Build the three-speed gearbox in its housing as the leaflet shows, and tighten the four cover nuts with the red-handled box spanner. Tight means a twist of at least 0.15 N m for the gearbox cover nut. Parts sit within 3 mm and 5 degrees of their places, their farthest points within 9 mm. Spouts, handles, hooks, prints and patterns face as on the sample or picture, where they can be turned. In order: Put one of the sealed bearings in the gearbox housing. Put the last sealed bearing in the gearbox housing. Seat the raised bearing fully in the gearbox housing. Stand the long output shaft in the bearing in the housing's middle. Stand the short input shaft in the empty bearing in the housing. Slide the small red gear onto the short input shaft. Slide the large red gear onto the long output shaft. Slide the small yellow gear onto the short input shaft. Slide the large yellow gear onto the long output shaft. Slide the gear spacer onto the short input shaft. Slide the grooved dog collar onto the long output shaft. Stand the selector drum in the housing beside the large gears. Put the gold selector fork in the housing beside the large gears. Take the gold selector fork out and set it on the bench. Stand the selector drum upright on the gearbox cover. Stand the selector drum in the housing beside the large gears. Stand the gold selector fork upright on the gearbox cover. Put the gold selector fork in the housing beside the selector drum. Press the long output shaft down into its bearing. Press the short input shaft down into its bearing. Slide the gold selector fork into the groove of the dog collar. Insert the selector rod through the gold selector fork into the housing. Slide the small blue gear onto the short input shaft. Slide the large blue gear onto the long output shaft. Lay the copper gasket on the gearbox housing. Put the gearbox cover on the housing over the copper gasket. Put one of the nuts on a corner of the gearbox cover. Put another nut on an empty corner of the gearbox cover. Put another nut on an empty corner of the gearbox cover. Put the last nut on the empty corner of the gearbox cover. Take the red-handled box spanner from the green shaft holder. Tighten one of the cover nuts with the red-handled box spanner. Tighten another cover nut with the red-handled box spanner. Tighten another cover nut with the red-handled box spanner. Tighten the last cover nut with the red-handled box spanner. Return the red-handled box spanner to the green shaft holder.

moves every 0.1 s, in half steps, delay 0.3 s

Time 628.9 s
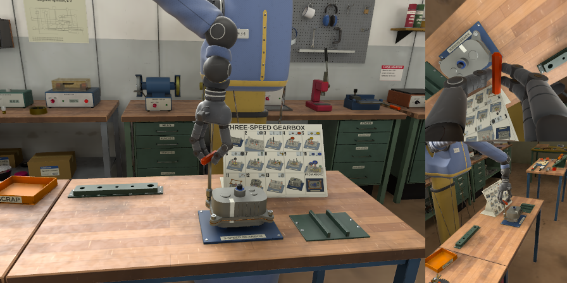C518 R502585474495600501410495543012t500483676i515517678m485518677e429437520

R502496503500412500500e501490502
R502498503500438500500e473524503
R499504503500464500500e465544501
R499510503500484500500e477540498
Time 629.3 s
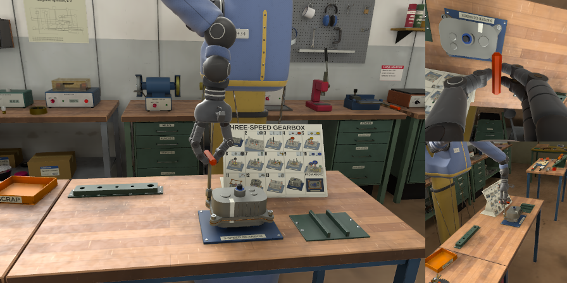C518 R502585475496600498405495469012t500483676i515517678m485518677e432430520

R503508501e488530496
R504502502
hold
hold
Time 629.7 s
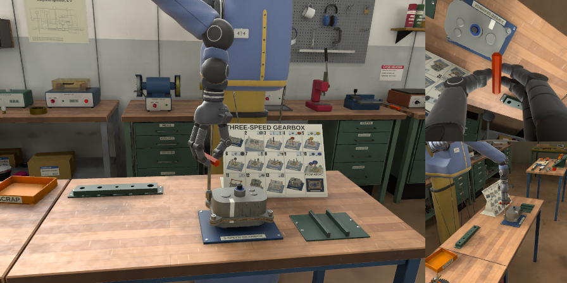C518 R502587474497600497415496447012t500483676i515517678m485518677e428435521

hold
R502498503500526500500e487530499
R502500503499552498500
R501500502500576500500
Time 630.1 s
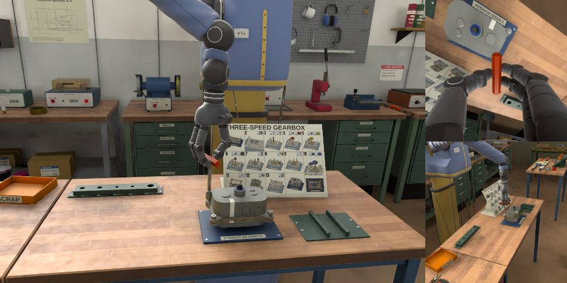C518 R502588475497600497415496447012t500483676i515517678m485518677e427437520

R503498501500590500500
R506498501500598500500e498530494
R502498503500600500500
R501496502501602502500
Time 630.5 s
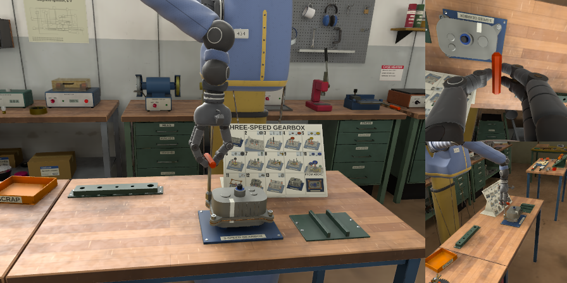C518 R502588475496600498401496488012t500483676i515517678m485518677e424442520

R501496502500604500500
R501496502500604500500e488534500
R502496503500602500500
R502496503500602500500
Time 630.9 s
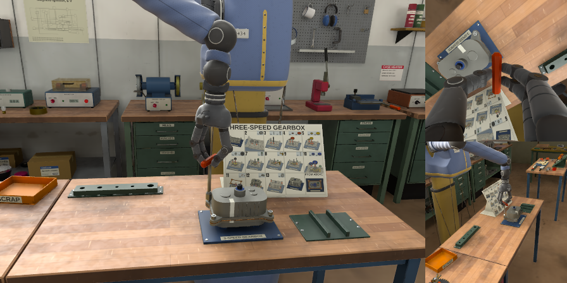C518 R502588474495600502419495559012t500483676i515517678m485518677e423449520

R502496503500600500500e480534506
R501498502502600499500
R501498502502598499500e481530507
R502498503500598500500
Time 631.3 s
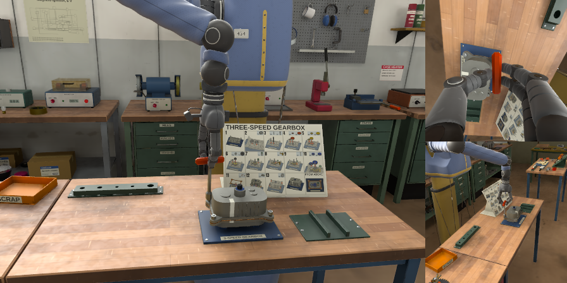C518 R502588475498600504483495598012t500483676i515517678m485518677e419456520

R502496503500598500500
R502498503500596500500e482528509
R501496502500598500500
R502496503500598500500
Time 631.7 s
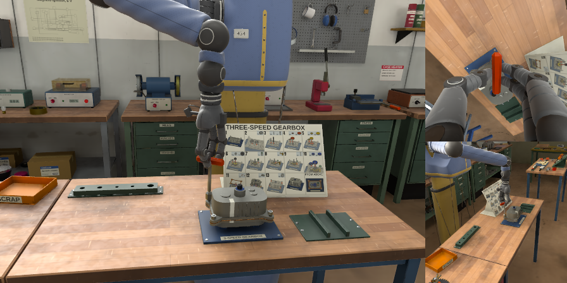C518 R502588474501600505554495584012t500483676i515517678m485518677e415462522

R502496503499598498500
R502498503499596498500
R502498503502594499500e485516507
R502496503500592500500
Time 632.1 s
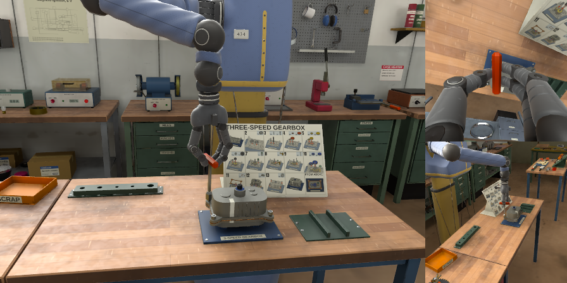C518 R502588475504600503596495527012t500483676i515517678m485518677e411467524

R504496502500594500500
R502498503500594500500e492522505
R501498502500594500500
R502498503500594500500
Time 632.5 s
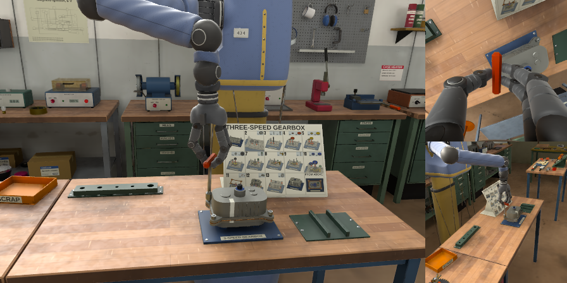C518 R502588475505600500591495458012t500483676i515517678m485518677e408471526

R502496503500592500500e500516500
R502496503498586501500
R502496503498572501500t500524489i500483493m500477490e509466492
R504496502500548500500
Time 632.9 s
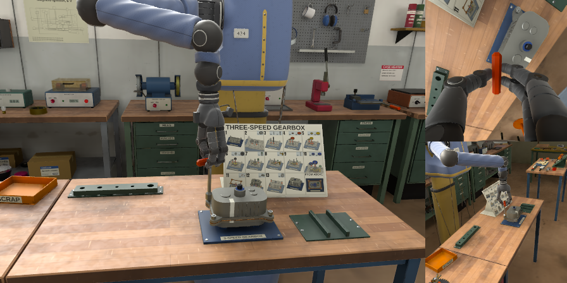C518 R502588475504600497542496409012t500483676i515517678m485518677e406476527

R504494502500522500500e505480497
hold
hold
hold
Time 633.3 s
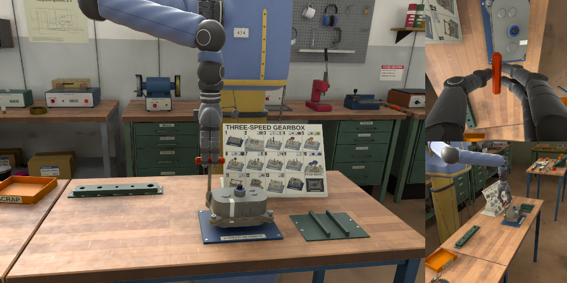C518 R502588475502600496498496400012t500483676i515517678m485518677e408471526

R503488501500492500500
R503480501500482500500
R501480502500468500500
R502490503498454501500e497490502
